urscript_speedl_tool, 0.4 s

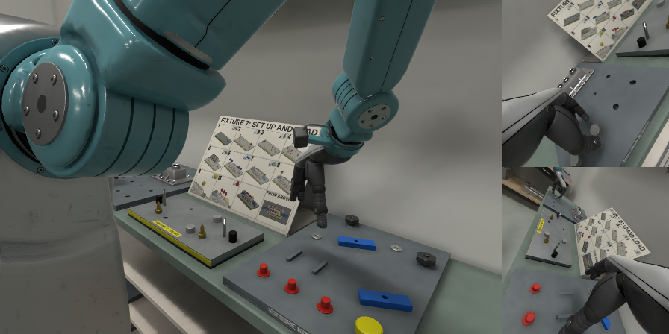R 111 200 489, 0 100 0, -21 0 98, 96, tips 15 -12 123, 21 106 124, 4 106 125. L -478 300 950, 1 100 0, -84 1 -55, 21, tips 15 -22 124, 15 -72 126, 7 -43 74. Base. Camera 355, 1 25 97, 100 -4 0

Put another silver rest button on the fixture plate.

speedl(in_tool([0.000, 0.000, 0.000, 0.00, 0.00, 0.00]), a=5) # right
rq_move(0) # right
set_thumb([0.000, 0.000, 0.000]) # right
set_index([0.000, 0.000, 0.000]) # right
set_middle([0.000, 0.000, 0.000]) # right
speedl(in_tool([0.000, -0.003, 0.044, 0.00, 0.00, 0.00]), a=5) # left
rq_move(200) # left
set_thumb([0.000, 0.000, 0.000]) # left
set_index([0.000, 0.000, 0.000]) # left
set_middle([0.000, 0.000, 0.000]) # left
set_base([0.000, 0.000, 0.000])
